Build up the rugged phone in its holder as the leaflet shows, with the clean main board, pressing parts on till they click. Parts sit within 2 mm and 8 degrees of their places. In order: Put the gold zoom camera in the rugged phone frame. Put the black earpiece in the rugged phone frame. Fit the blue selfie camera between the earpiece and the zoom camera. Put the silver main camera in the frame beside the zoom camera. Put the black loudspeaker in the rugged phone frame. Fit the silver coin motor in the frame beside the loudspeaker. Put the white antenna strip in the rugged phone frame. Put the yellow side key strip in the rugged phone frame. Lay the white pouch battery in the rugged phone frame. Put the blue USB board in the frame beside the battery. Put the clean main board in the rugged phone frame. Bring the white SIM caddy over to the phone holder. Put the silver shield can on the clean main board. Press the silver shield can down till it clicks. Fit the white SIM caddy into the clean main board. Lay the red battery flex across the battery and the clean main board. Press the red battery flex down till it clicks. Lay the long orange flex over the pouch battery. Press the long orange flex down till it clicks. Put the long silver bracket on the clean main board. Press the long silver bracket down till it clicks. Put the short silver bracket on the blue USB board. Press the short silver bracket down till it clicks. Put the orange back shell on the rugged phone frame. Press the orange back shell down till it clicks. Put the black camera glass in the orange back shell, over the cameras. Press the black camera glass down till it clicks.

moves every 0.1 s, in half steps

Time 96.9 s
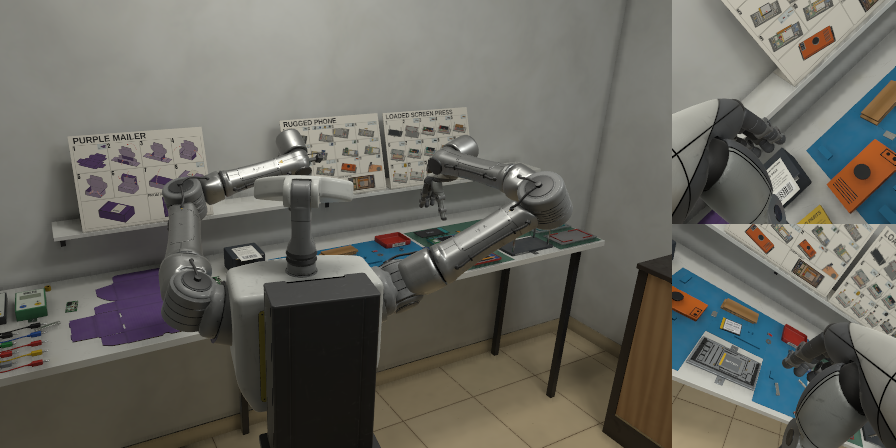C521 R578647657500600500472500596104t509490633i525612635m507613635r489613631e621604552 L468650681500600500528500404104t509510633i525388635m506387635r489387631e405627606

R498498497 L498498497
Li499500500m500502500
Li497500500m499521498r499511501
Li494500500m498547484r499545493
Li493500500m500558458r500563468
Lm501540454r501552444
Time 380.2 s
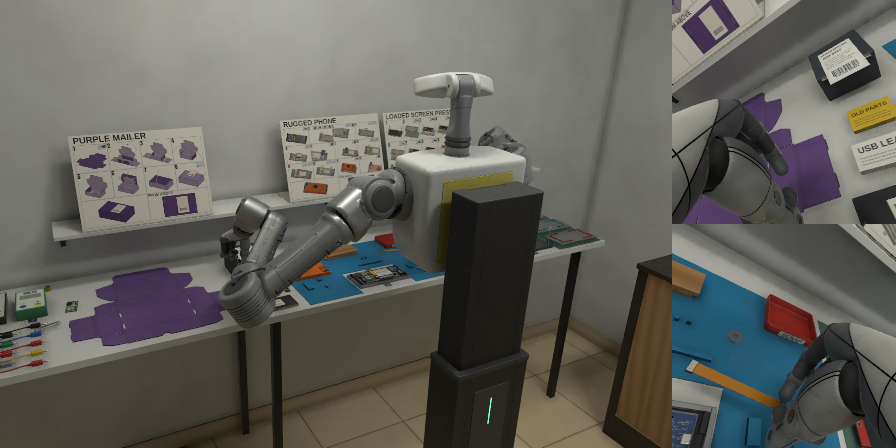C521 R570710728501600501487499599000t518541623i519563624m507548570r489546562e642615735 L432690643500600500566500425005t517465622i519434624m506453580r489456572e455662538

R434504433498470501500e434518506
R447504446498476501500
R463504462498484501500
R480504477498490501500
R493502490
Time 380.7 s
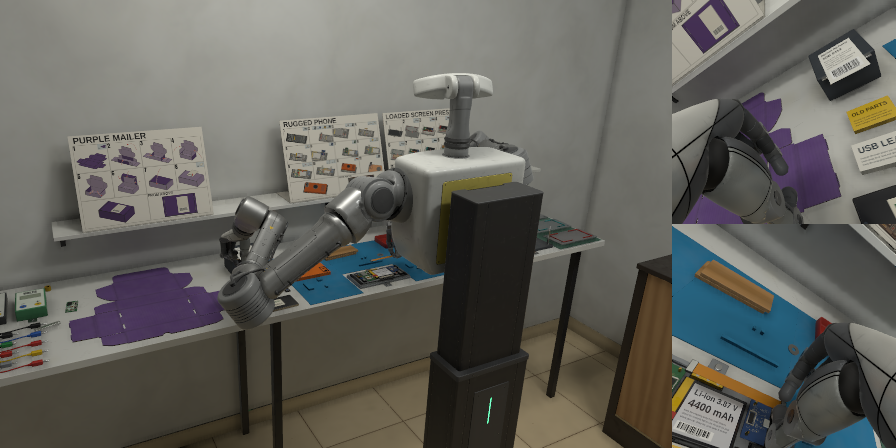C521 R557712716500600500469500595000t518541623i519563624m507548570r489546562e629619736 L432690643500600500566500425005t517465622i519434624m506453580r489456572e455663538

hold
hold
hold
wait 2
R506498501
hold
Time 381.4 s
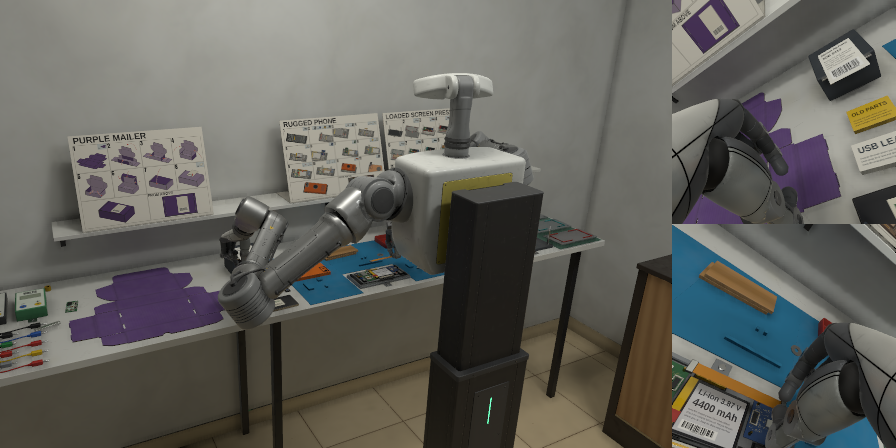C521 R557712716500600500468500595000t518541623i519563624m507548570r489546562e629619736 L432690643500600500566500425005t517465622i519434624m506453580r489456572e455663538

hold
hold
R498506497
R491514494503498501500
R491520494503496501500
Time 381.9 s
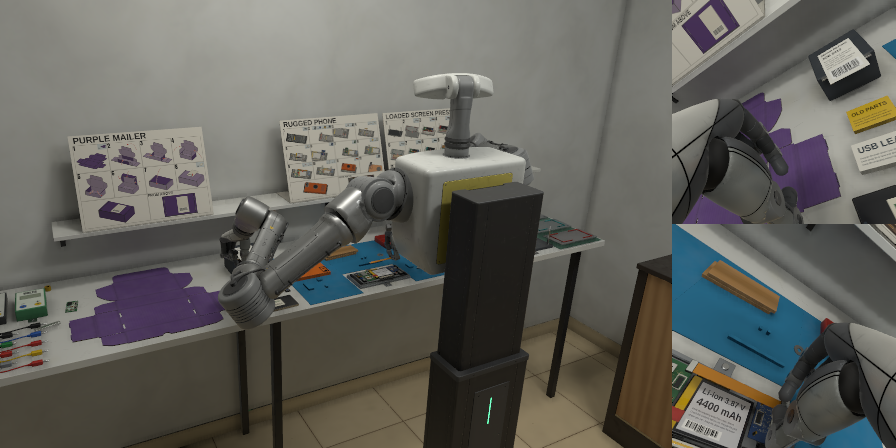C521 R556714715500600501467500595000t518541623i519563624m507548570r489546562e628621736 L432690643500600500566500425005t517465622i519434624m506453580r489456572e455663538

R494522494
R498522497e490510499
R502520499e493506500
R502518499e497510499
R502518499
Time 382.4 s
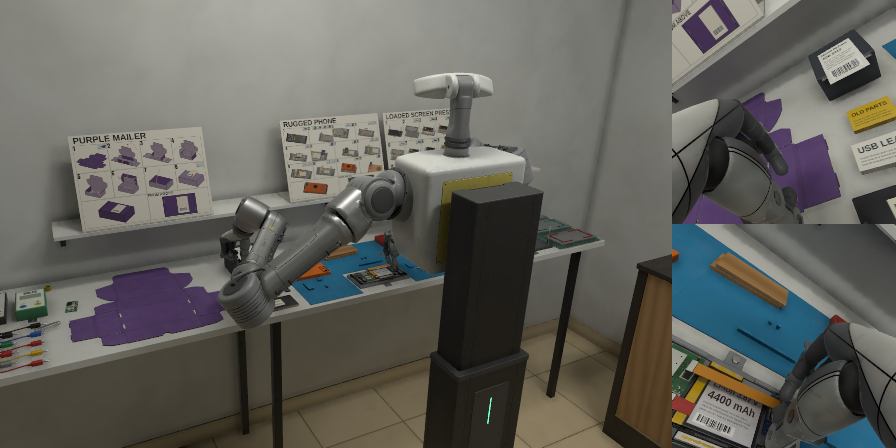C521 R555720715500600501467499594000t518541623i519563624m507548570r489546562e626625735 L432690643500600500566500425005t517465622i519434624m506453580r489456572e455663538

R502514499
R503512501
R503508498
R503506498
hold
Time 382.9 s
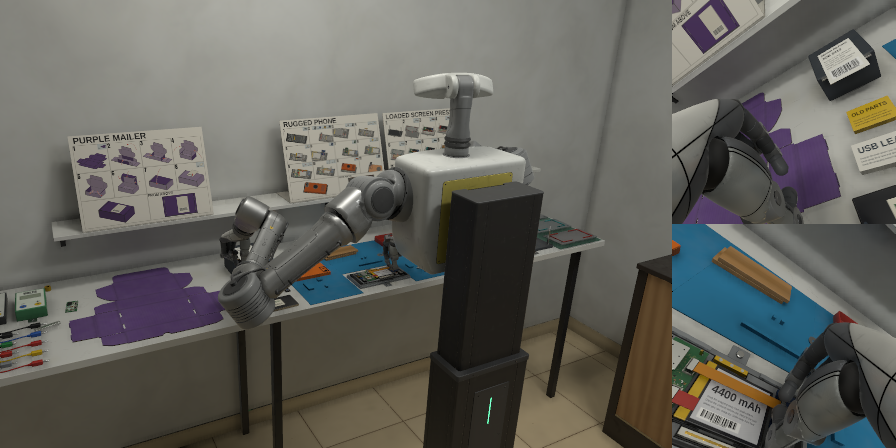C521 R555723715500600501467499594000t518541622i519563624m507548570r489546562e625628735 L432690643500600500566500425005t517465622i519434624m506453580r489456572e455663538

R502502499
hold
hold
hold
R503496501498498501500
R503496501498496501500
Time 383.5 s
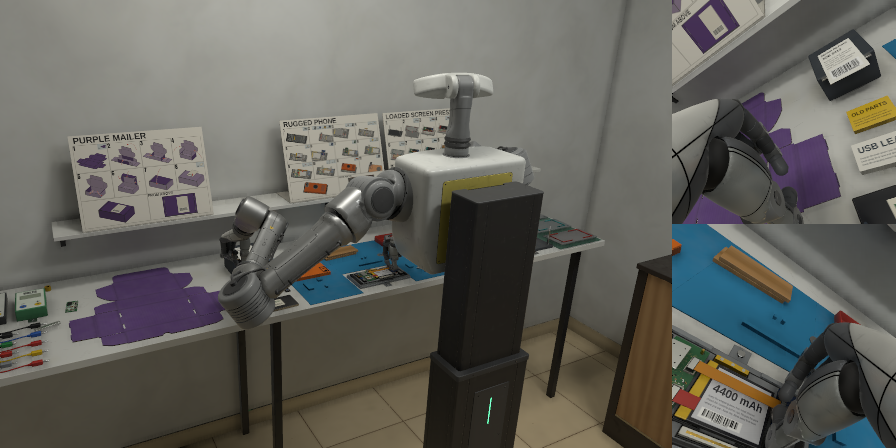C521 R555723715500600500466500594000t518541623i519563624m507548570r489546562e626628735 L432690643500600500566500425005t517465622i519434624m506453580r489456572e455663538

hold
hold
R502500499
R502502499
hold
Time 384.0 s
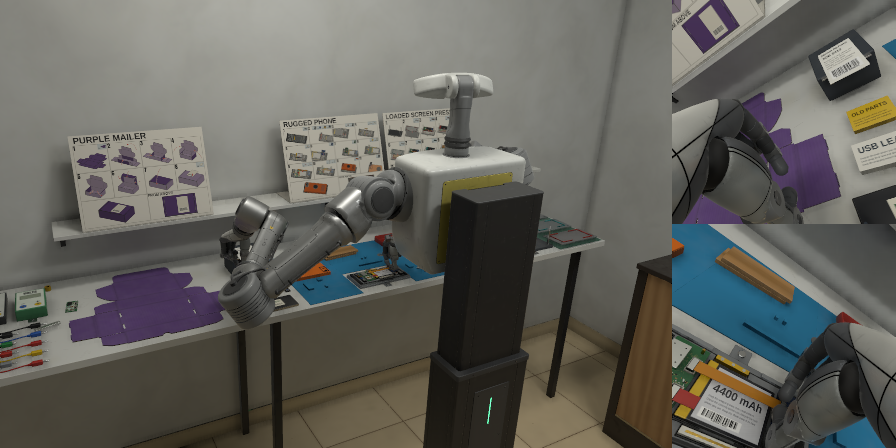C521 R555723715500600500465500594000t518541623i519563624m507548570r489546562e626627735 L432690643500600500566500425005t517465622i519434624m506453580r489456572e455663538

R504500499
hold
hold
Rt501504498i500497499
Rt500501500i500499500
Rt500499500i500501500
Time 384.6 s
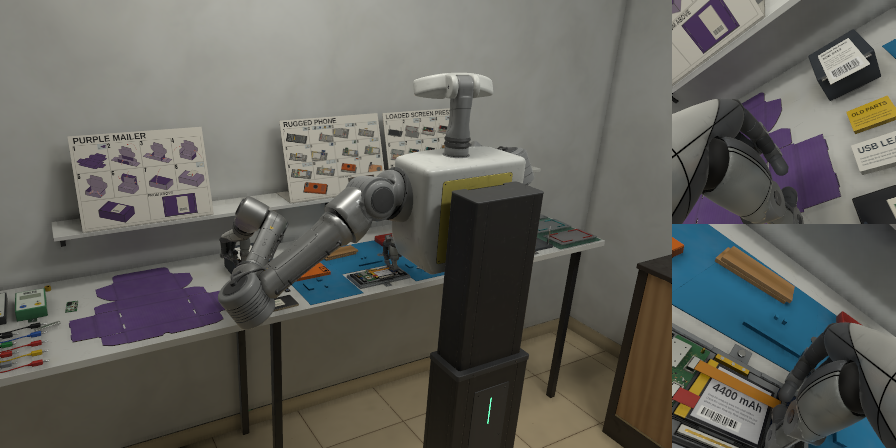C521 R555723715500600500465500594000t518541623i519563624m507548570r489546562e626628735 L432690643500600500566500425005t517465622i519434624m506453580r489456572e455663538

hold
Rt500498500i500502500
R502498499
Rt500497500i500503500
Ri500503500
hold
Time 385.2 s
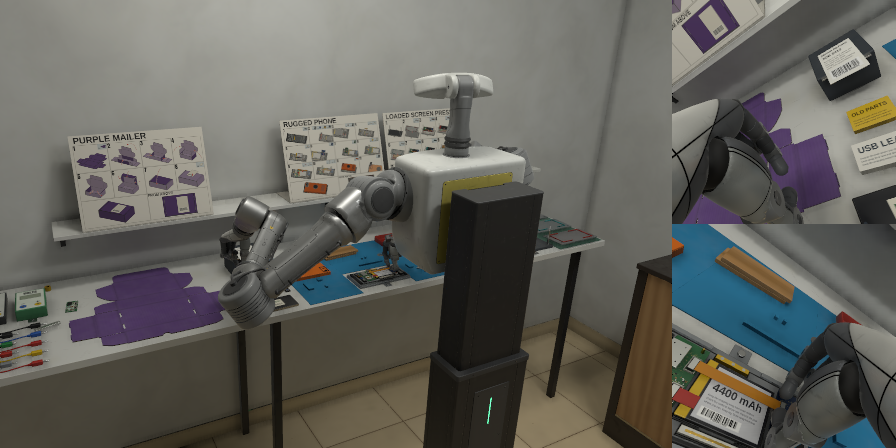C521 R555723715500600500465500594002t518538622i519566623m507548570r489546562e626628735 L432690643500600500566500425005t517465622i519434624m506453580r489456572e455663538

R502494499
R503490501i499502500
R503488501t500498500i499500500m500500503r500499502
R503488498i500498500m500499506r500499505
Rt500499500m500500507r500499506
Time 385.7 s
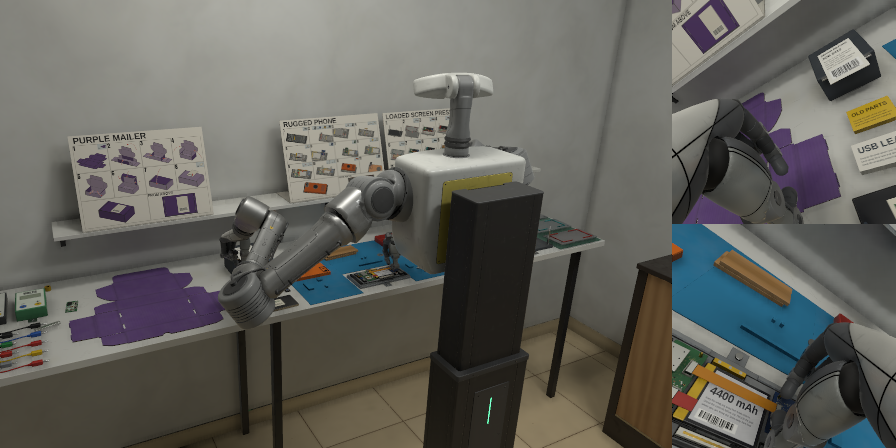C521 R555721715500600500465500594004t517536622i519566623m507547574r489545566e627626735 L432690643500600500566500425005t517465622i519434624m506453580r489456572e455663538

R502496499m500500506r500499506
Rm500499503r500499504
Rm499500502
R502498499t501502500i500499500m499500502r500500502
R494498494t501505500i500496500r500500501
R482500488t501505500m500500501e473502499
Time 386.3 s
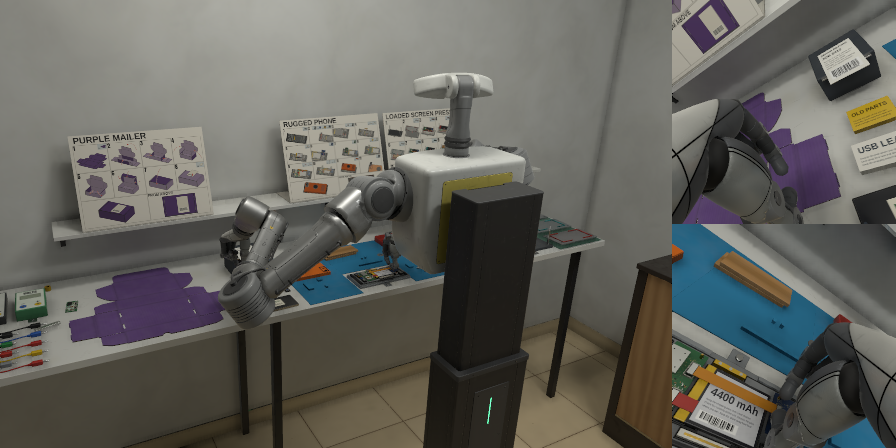C521 R554721715500600500465500594001t518538622i519565624m506547580r489544571e626626735 L432690643500600500566500425005t517465622i519434624m506453580r489456572e455663538

R473500484t501505500i500495500
R470500484t501505500i500495500
R476500485t501505500i501495500
R481502486i501495500
R489502491500500500500t500502499i500498499
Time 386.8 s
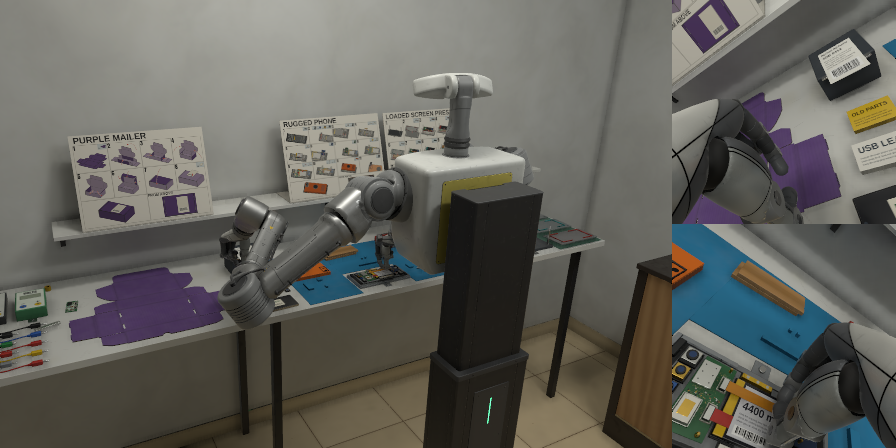C521 R547721711500600500465500594000t519545623i520559624m507547580r489544571e618629734 L432690643500600500566500425005t517465622i519434624m506453580r489456572e455663538

R494504494t501506498i501495497m500500498r500500497
R499506498t500504498i500496498m500500497
R502510499m500500496r500500497e494502499
R502514499m500500497r500500497
R503518498t500504499m500500497r500501497
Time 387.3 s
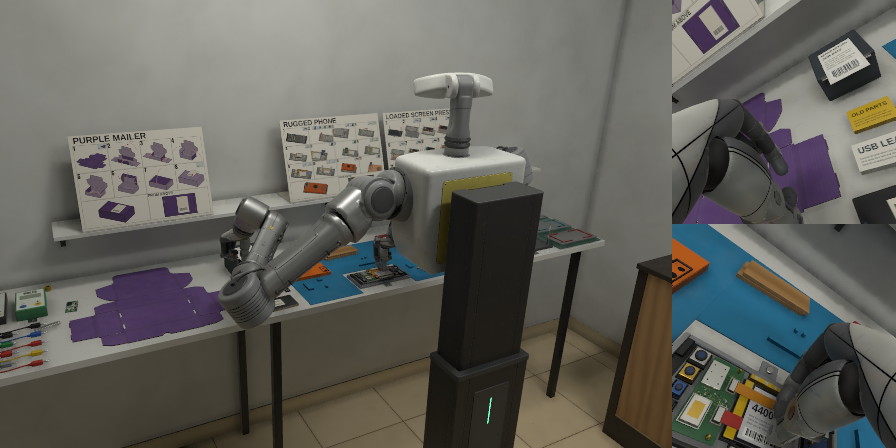C521 R546723711500600500465500594000t519545622i520557623m507547576r489544568e616630734 L432690643500600500566500425005t517465622i519434624m506453580r489456572e455663538

R503522498t501505499i501497499
R503526498t501506499i501496499m500500497r500501498
R503526498m500500497r500501498
R503524498r500501497
R503514498m500501498
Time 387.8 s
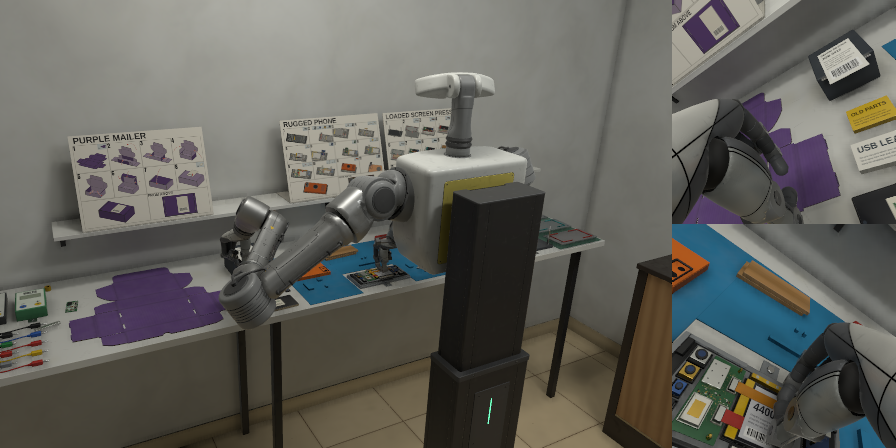C521 R546724711499600500465499594000t519545621i520557622m507547572r489545564e617631734 L432690643500600500566500425005t517465622i519434624m506453580r489456572e455663538

R503504498
R503500498
R503496498m500500499
hold
hold
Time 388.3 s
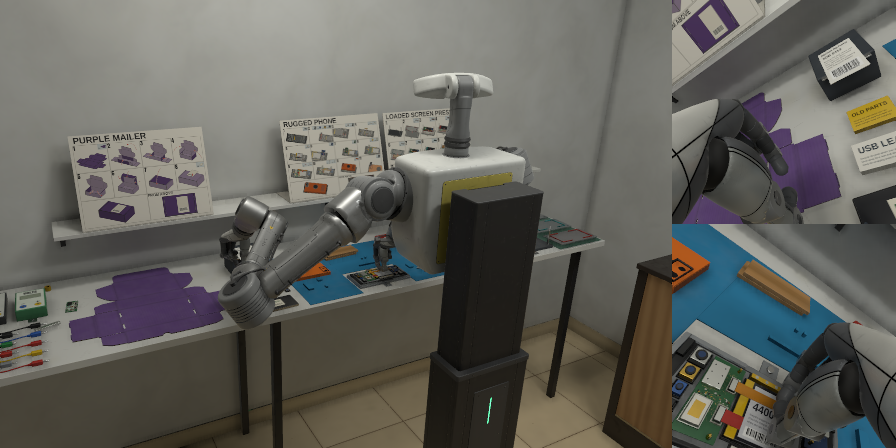C521 R546723710500600500465500594000t519546623i520558624m507548570r489546562e617630734 L432690643500600500566500425005t517465622i519434624m506453580r489456572e455663538

hold
hold
R504480499t500504498i500496498m500500501e498480504
R511460502t499498499i499501499m500500502r500499503e507466507
R532444512500502500500t499492500i499506500m500499508r500498507e531452511
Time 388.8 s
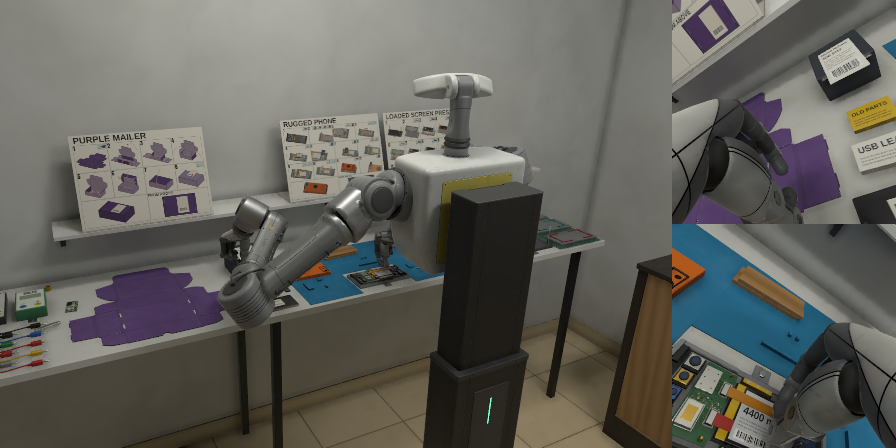C521 R547718711500600500465500594000t519544622i519559623m507548571r489545564e618627734 L432690643500600500566500425005t517465622i519434624m506453580r489456572e455663538

R556440523t498490500i499508500m500499505r500498508e564444513
R583440534500502500500m500500503r500499506e592440508
R600448539500504500500m500500502e612436502
R611456544500506500500e625442493
R612462545m500500502e631446477
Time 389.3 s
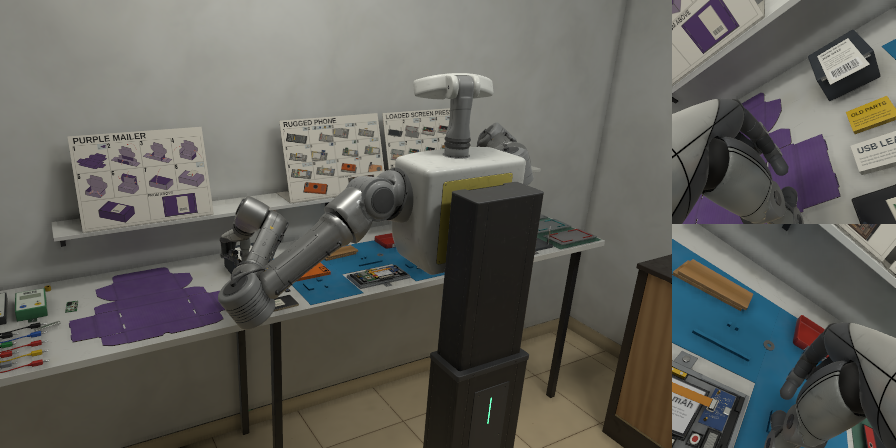C521 R571704721499600500468500595005t517535622i518566624m507547578r489543572e643612735 L432690643500600500566500425005t517465622i519434624m506453580r489456572e455663538

R613464547499504498500m500500502e635446465
R615470546499506498500m500500502e635450453
R616472545e633448440
R615474546500504500500e624452430
R615476546500506500500m500501501e617462420
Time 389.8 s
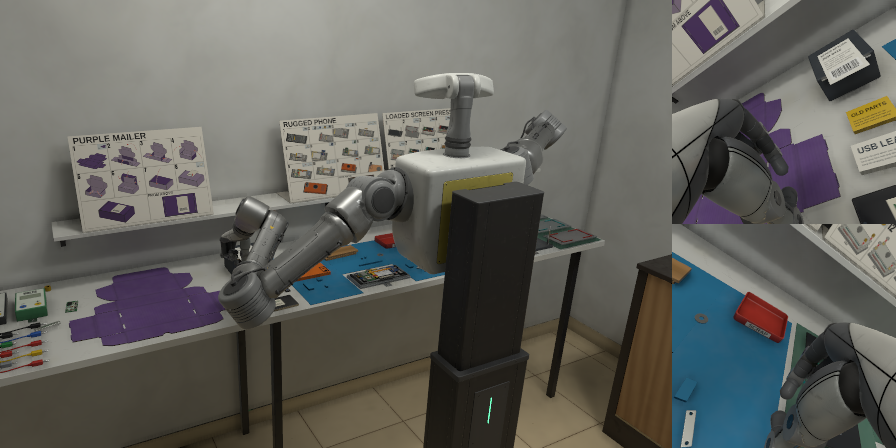C521 R601696733500600500472500596005t517535622i518566624m507546579r489543572e678598722 L432690643500600500566500425005t517465622i519434624m506453580r489456572e455663538

R615478546500506500500e613472410
R615478546500504500500
R615480546500504500500
R604482541500504500500
R588486535500504500500
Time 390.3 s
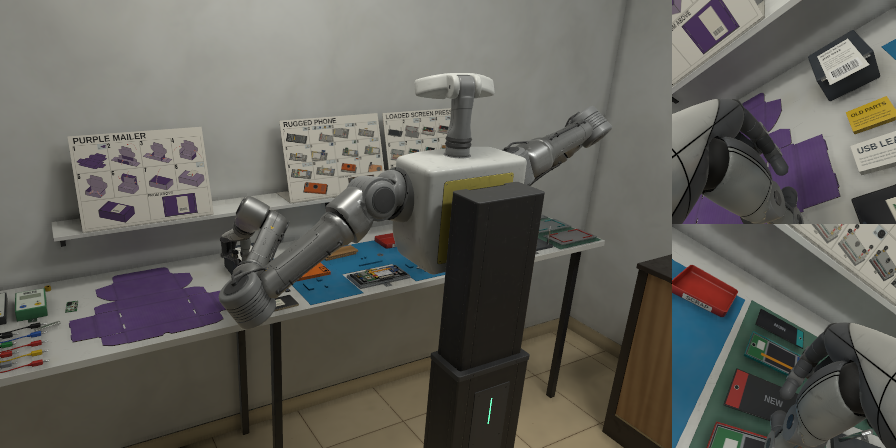C521 R629691745500600499476501597005t517535622i518566624m507547580r489543572e703590698 L432690643500600500566500425005t517465622i519434624m506453580r489456572e455663538

R565490526502504499500
R545492518
R523496509500502500500
R508498502
hold
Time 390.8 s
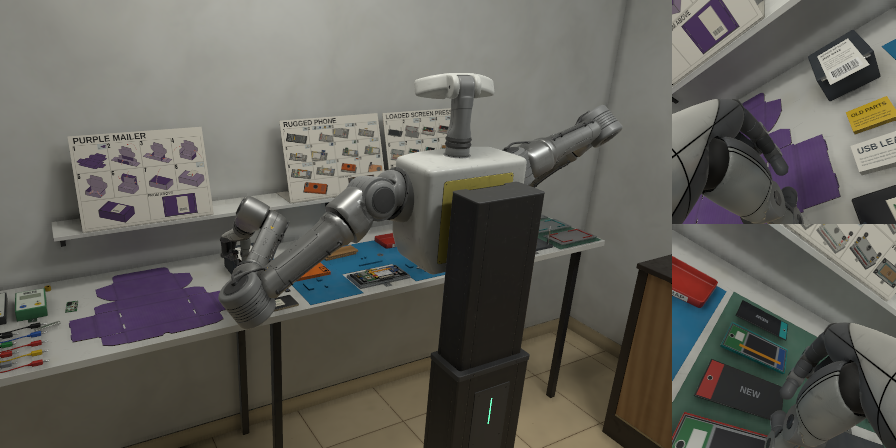C521 R637690749500600499477501597005t517535622i518566624m507547580r489543572e707588690 L432690643500600500566500425005t517465622i519434624m506453580r489456572e455663538

hold
hold
hold
R498498497
hold
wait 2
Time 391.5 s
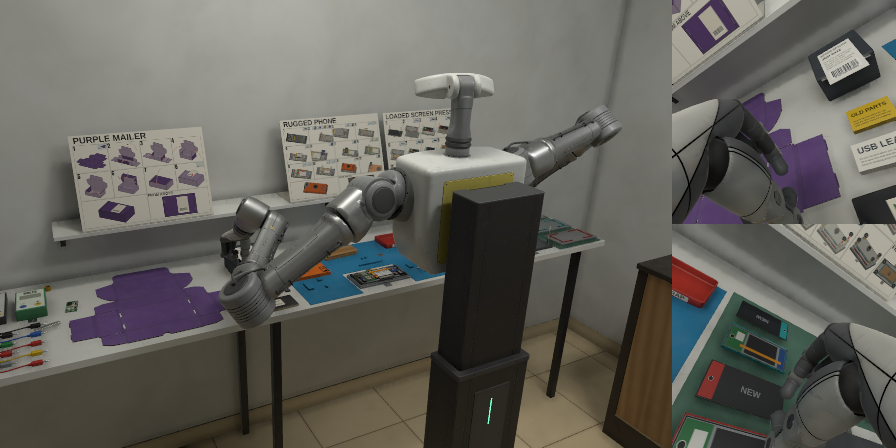C521 R637690749500600499477501597005t517535622i518566624m507547580r489543572e707588691 L432690643500600500566500425005t517465622i519434624m506453580r489456572e455663538

B501503500
B503513500
B506527500
B510540500
B513550500
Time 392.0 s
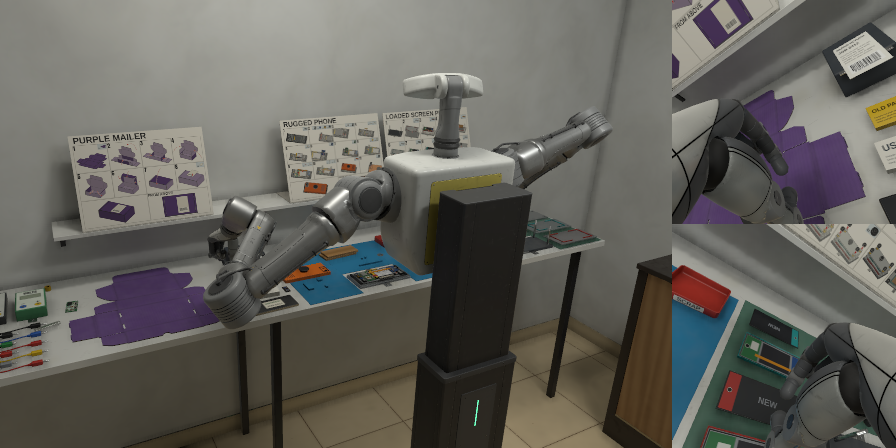C521 R625691746499600499477501597005t517535622i518566624m507547580r489543572e697588688 L420690640500600500566500425005t517465622i519434624m506453580r489456572e445663536

B514557500
B514560500
B514559500
B513554500
B511545500
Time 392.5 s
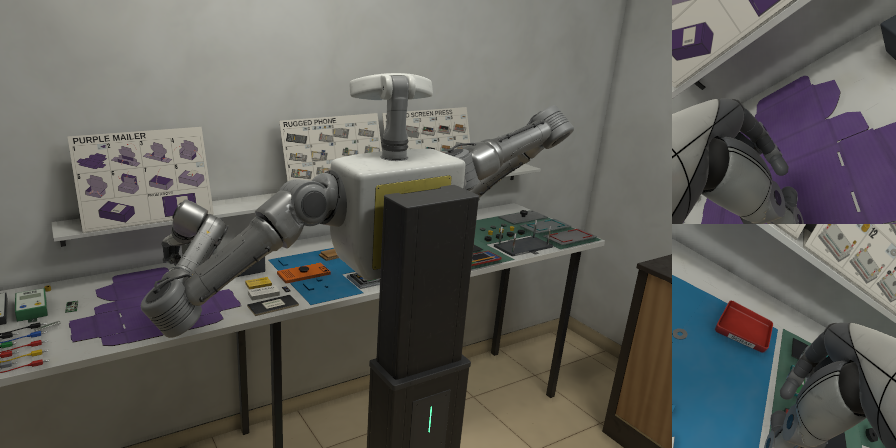C521 R594690738500600499477501597005t517535622i518566624m507547580r489543572e668588681 L389691633500600500566500425005t517465622i519434624m506453580r489456572e415663528

B508534500
B505521500
hold
hold
hold
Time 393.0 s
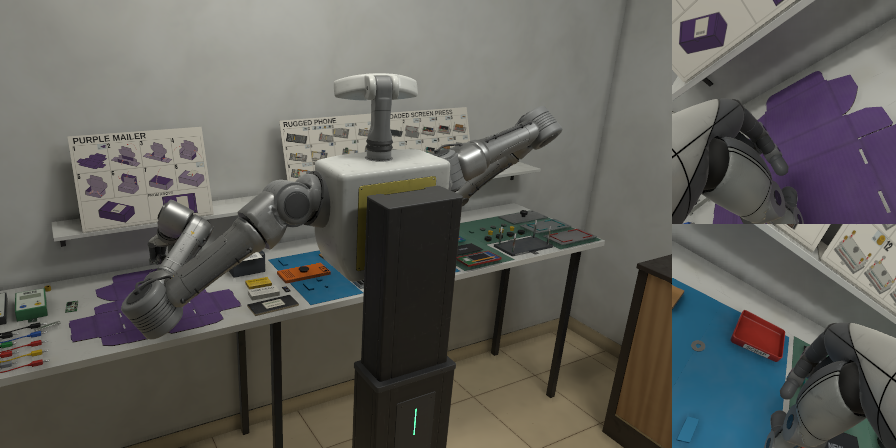C521 R588690737500600499477501597005t517535622i518566624m507547580r489543572e658588679 L383690631500600500566500425005t517465622i519434624m506453580r489456572e405663526

hold
hold
hold
hold
hold
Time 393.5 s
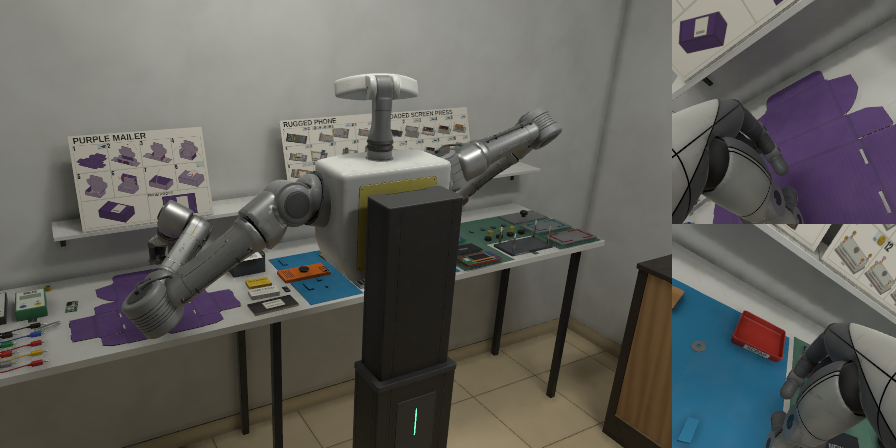C521 R587690737500600499477501597005t517535622i518566624m507547580r489543572e658588679 L382690631500600500566500425005t517465622i519434624m506453580r489456572e405663526

hold
L484500494t500501500i500499500
L459504489502498499500
L433508482
L412510477503496498500
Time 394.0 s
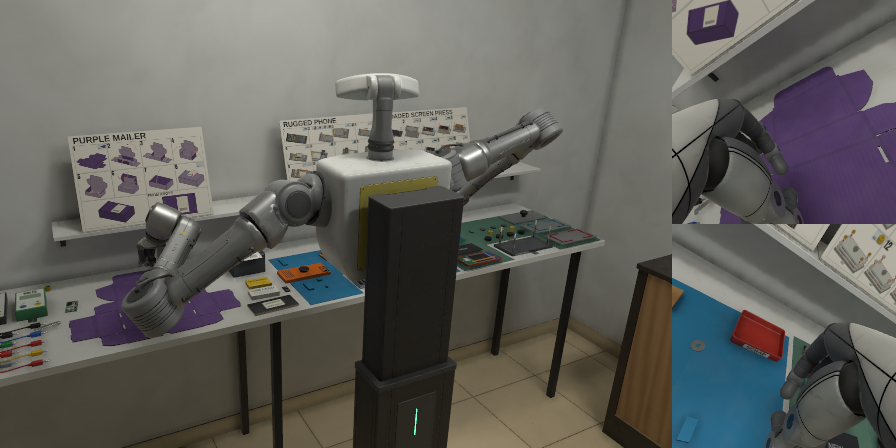C521 R587690737500600499477501597005t517535622i518566624m507547580r489543572e658588679 L372692629501600500567500425006t517466622i519433624m506453580r489456572e405661525

L395512472503496498500
L384512469503496498500
L379514470503496498500
L376518469503496498500
L376520469504494499500
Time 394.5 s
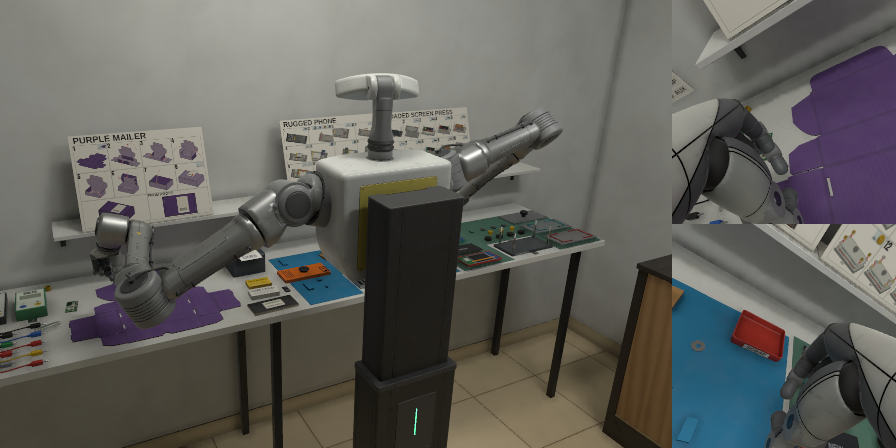C521 R587690737500600499477501597005t517535622i518566624m507547580r489543572e658588679 L344696623505600503569499427006t517466622i519433624m506453580r489456572e402656525

L379520470504494499500
L381522469504496499500
L381526469503496501500
L382532471503494501500
L386536473503494501500
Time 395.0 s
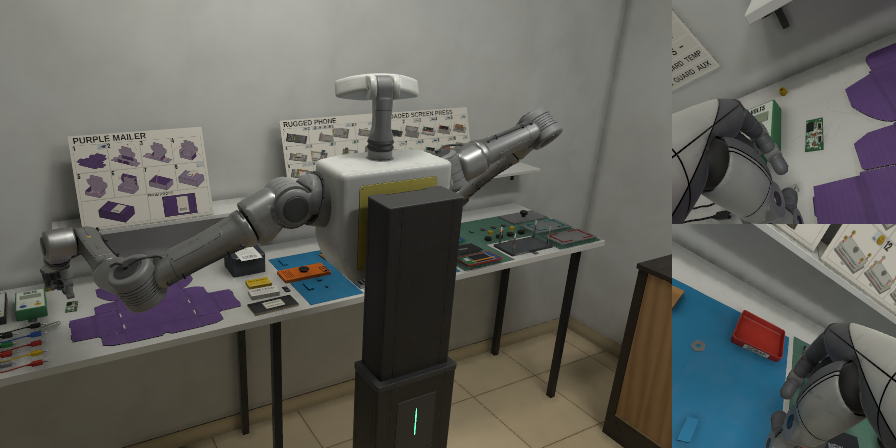C521 R587690737500600499477501597005t517535622i518566624m507547580r489543572e658588679 L313703615507600506572499430006t517466622i519433624m506453580r489456572e394653538

L400542476503496501500
L419546479501496502500
L448542487
L474536493499498503500
L492520496
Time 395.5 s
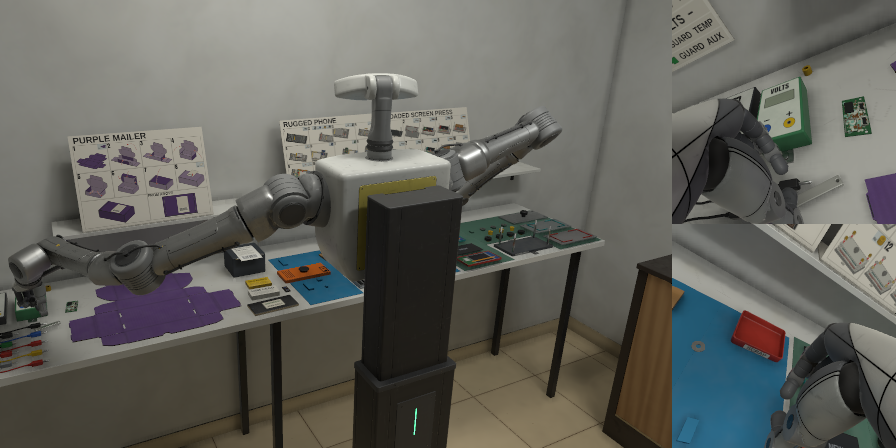C521 R587690737500600499477501597005t517535622i518566624m507547580r489543572e658588679 L294715611508599509573500432006t517466622i519433624m506453580r489456572e388653557

hold
hold
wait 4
L502496499
hold
hold
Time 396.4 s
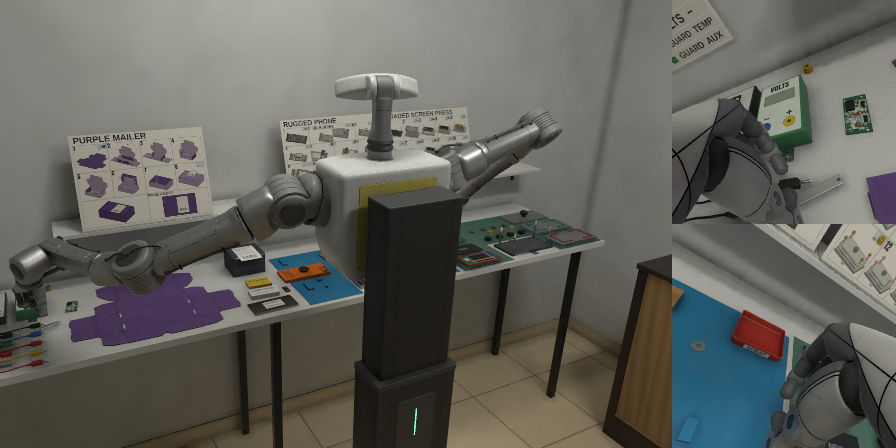C521 R587690737500600499477501597005t517535622i518566624m507547580r489543572e658588679 L294715611507599508574500432006t517466622i519433624m506453580r489456572e388653558

hold
L507502507
L513510516
L517520518500502500500
L517526518
L513530516
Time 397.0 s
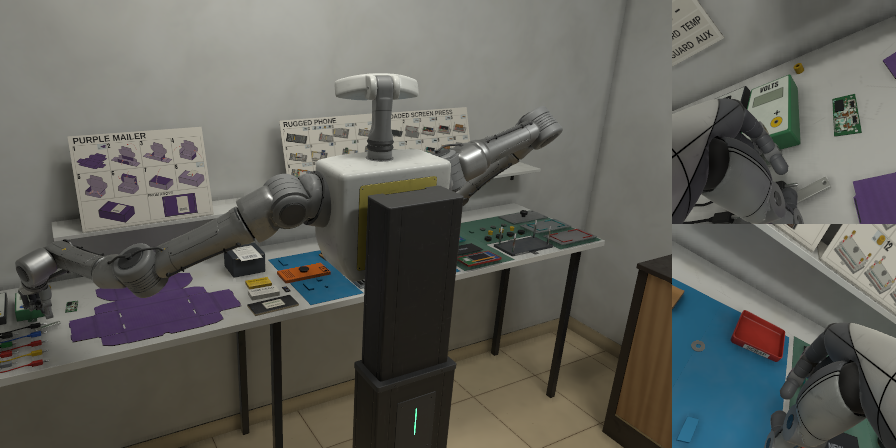C521 R587690737500600499477501597005t517535622i518566624m507547580r489543572e658588679 L296719614508599508573500432006t517466622i519433624m506453580r489456572e389656559

L509530511
L505526504
L506522501
L504516499
L502510499
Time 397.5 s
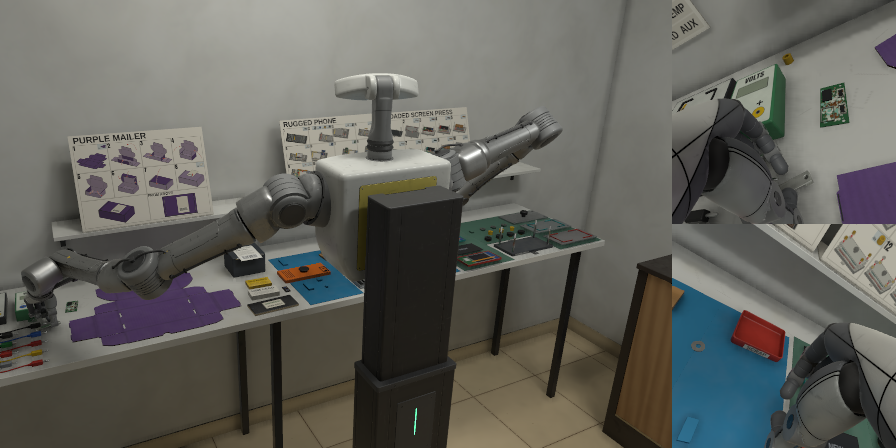C521 R587690737500600499477501597005t517535622i518566624m507547580r489543572e658588679 L297727616508599508573500432006t517466622i519433624m506453580r489456572e390659562

hold
hold
hold
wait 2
L502498496
hold
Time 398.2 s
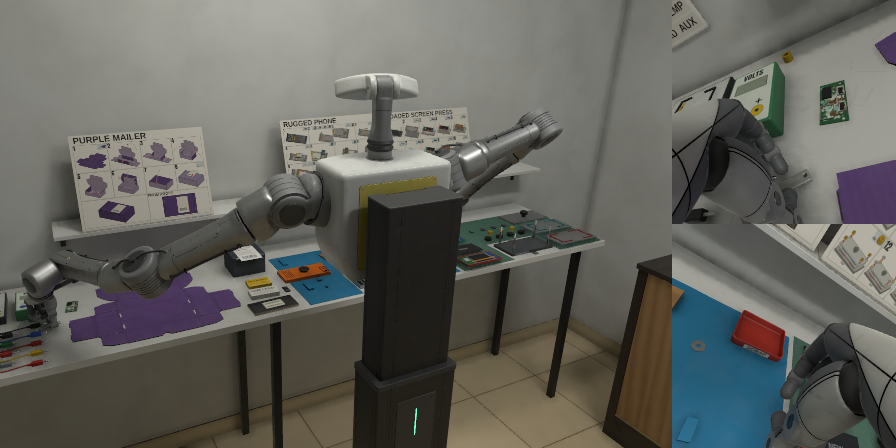C521 R587690737500600499477501597005t517535622i518566624m507547580r489543572e658588679 L297727616508599508573500432006t517466622i519433624m506453580r489456572e390659563

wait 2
Lt501497500i500504500
Lt501495500i500505500
Li500505500
Lt501495500i501505500
Lt501495500i501506500
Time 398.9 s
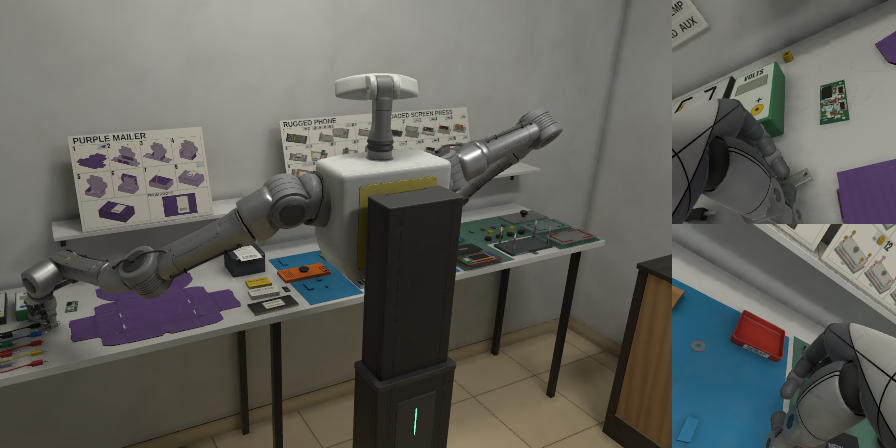C521 R587690737500600499477501597005t517535622i518566624m507547580r489543572e658588679 L297727616508599508573500432000t518461622i519438624m506453580r489456572e390659563

Lt501495500i500503499
Lt500497499i500503498m500500499r500500499
Lt501495497i501505496m500500497r500500497
Lm500500496
Lt501494498i501507498r500500497
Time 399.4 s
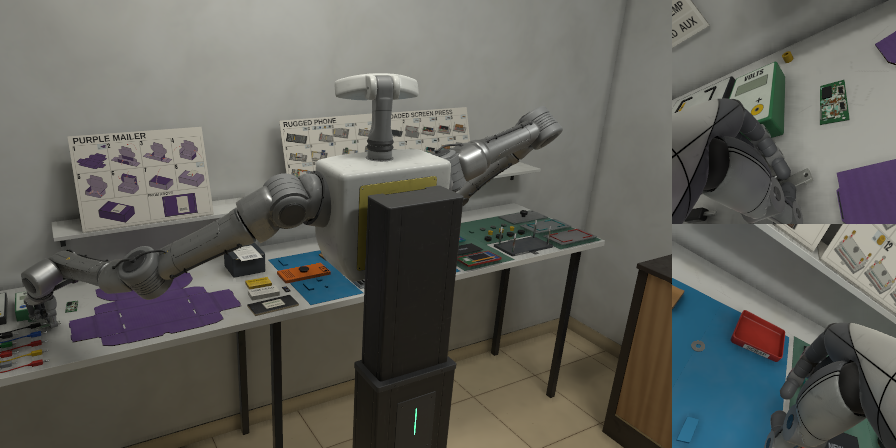C521 R587690737500600499477501597005t517535622i518566624m507547580r489543572e658588679 L297727616508599508573500432000t518460622i520439624m506453577r489456569e390659563

Li500506498m500500497r500500497
Lm500500497r500500497
L503500498
L504490499m500500497r500499497
L508472502500502500500
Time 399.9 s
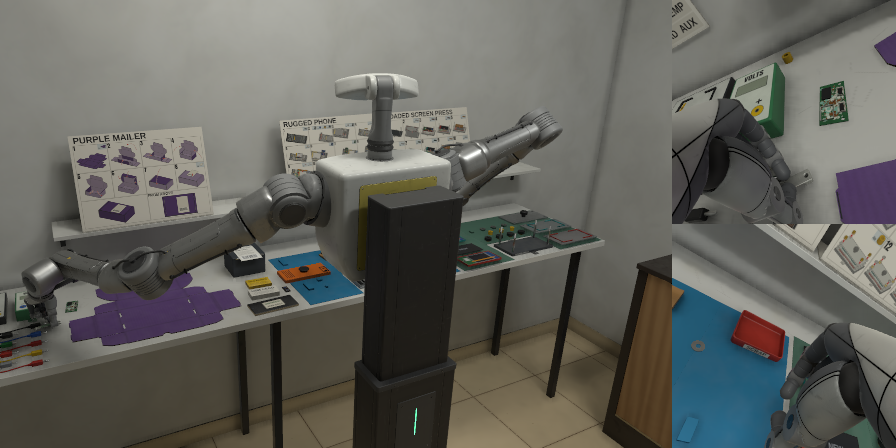C521 R587690737500600499477501597005t517535622i518566624m507547580r489543572e658588679 L298726616508599508573500431000t518460623i519440624m507453573r489456564e391659562

L528460510500506500500m500500497r500499497
L562462521500514500500t500496499i500504499m500499498r500499498
L595472531502520499500t500497499i501503499
L589482529502520499500t500497499
L550492517i501504499
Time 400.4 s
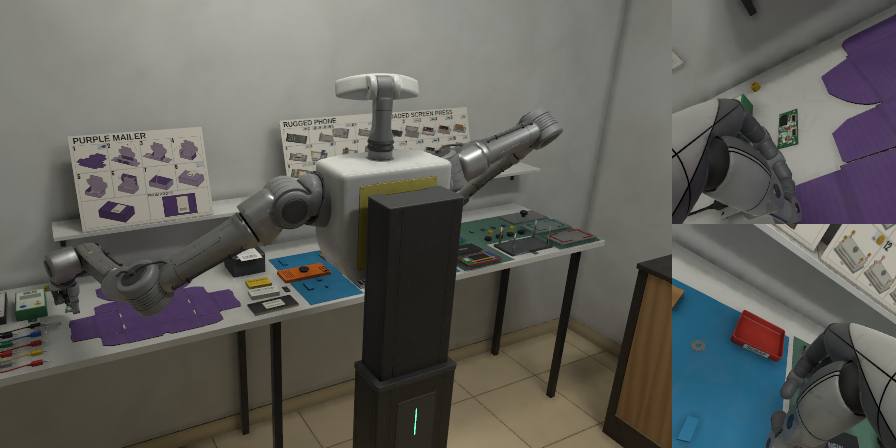C521 R587690736500600499477501597005t517535622i518566624m507547580r489543572e658588679 L314719622508599507563500423000t519456622i520443623m507452570r489455562e395661547

Lt500497499
Lt500496499
L502498499t500498499i500502499
Lm500500502r500500501
Lr500501502
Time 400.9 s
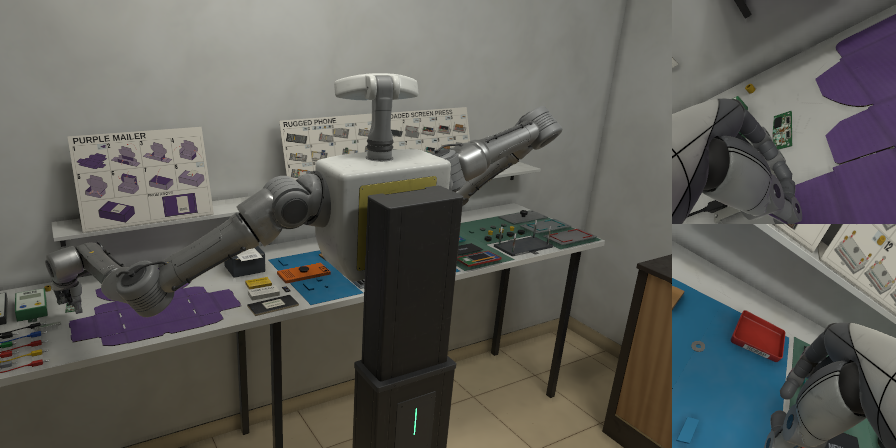C521 R587690737500600499477501597005t517535622i518566624m507547580r489543572e658588679 L315719622509599507563500422000t519456622i520444623m507452570r489455562e395661546

Lm500500503r500501502
Lr500500502
L502496499i500502499
L502486499t500501500i500498500m500500502r500501503
L502476499t499505500i499493500m500499503r500501505
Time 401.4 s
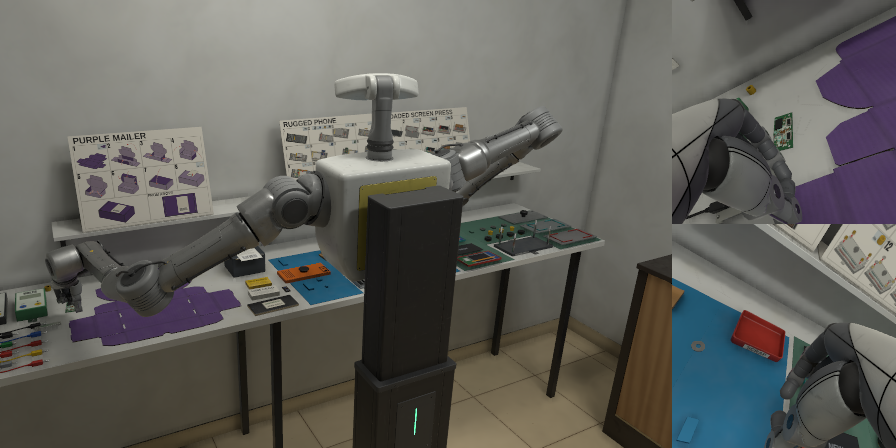C521 R587690737500600499477501597005t517535622i518566624m507547580r489543572e658588679 L315717622509599507563500422000t518457622i520442623m507452574r489456566e395660546

L502474499t499508500i499491500m500499504r500501506
L502478499m500500502
L502486499m500500502
Lm500500502
Lm500500502
hold
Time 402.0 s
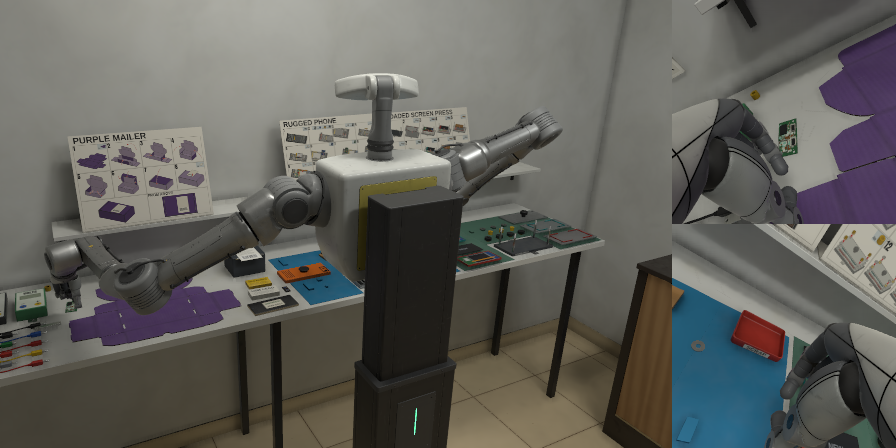C521 R587690737500600499477501597005t517535622i518566624m507547580r489543572e658588679 L315714622509599507563500422005t517465622i519434623m507452579r489456571e394659545

Lm500501501 B500502500
Lm500501501 B500512500
Lm500501501 B500526500
B500537500
B500536500
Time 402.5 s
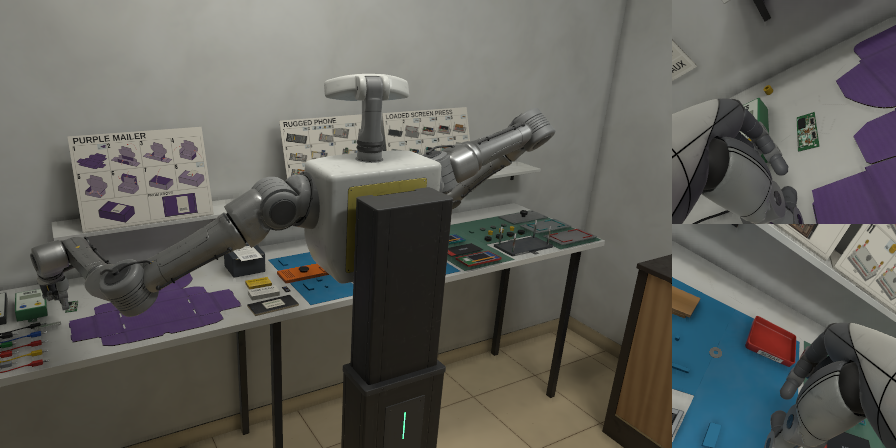C521 R577690732500600499477501597005t517535622i518566624m507547580r489543572e650588675 L305714617509599507563500422005t517465622i519434623m507453580r489456571e386659541

B500526500
hold
hold
hold
hold
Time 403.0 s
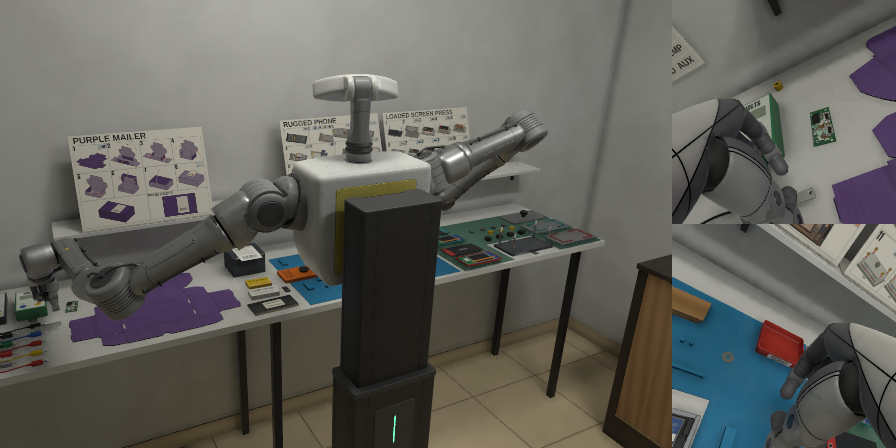C521 R575691730499600499478501597005t517535622i518566624m507547580r489543572e644588671 L302713616508599507563500422005t517465622i519434623m507453580r489456571e380659537

hold
hold
hold
hold
hold
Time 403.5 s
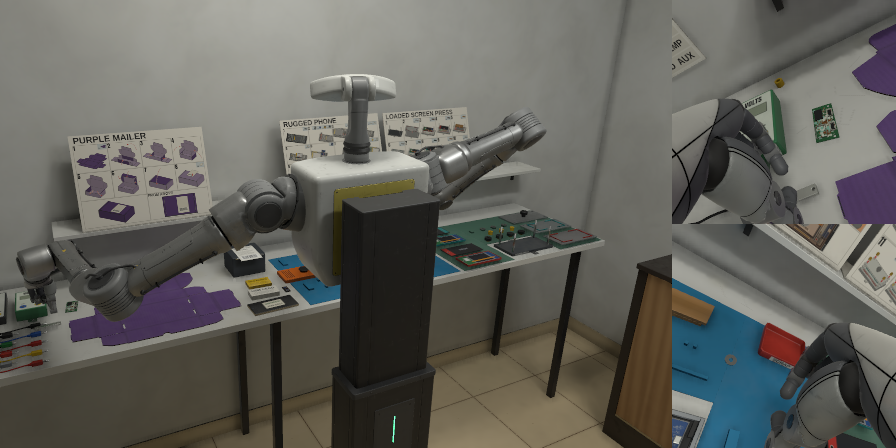C521 R573690729500600499477501597005t517535622i518566624m507547580r489543572e644588672 L300714615509599507563500422005t517465622i519434623m507453580r489456571e380659537

hold
L492498496500502500500t500501500i500499500
L478500493500506500500
L469502489500510500500
L465504487500510500500
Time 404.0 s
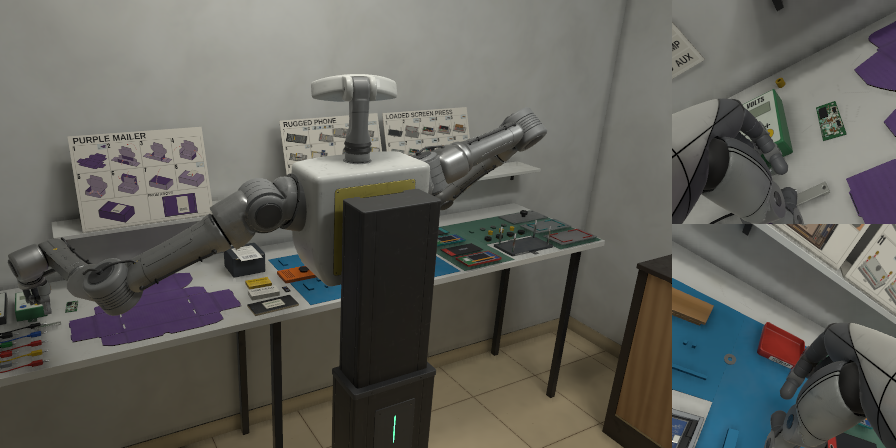C521 R573690730500600499477501597005t517535622i518566624m507547580r489543572e644588672 L296715614510599507559500419006t517465622i519433623m507453580r489456571e379657541

L469504489500508500500
L480504492501506502500
L491502494
hold
L502498499498500501500
